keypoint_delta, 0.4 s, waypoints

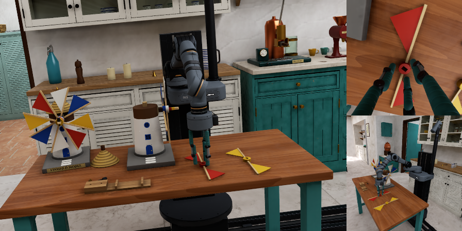R 70 557 1451, 0 100 0, 43 0 90, 44. Base. Camera 583, -2 24 97, 100 9 0

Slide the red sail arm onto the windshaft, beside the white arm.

R500511500
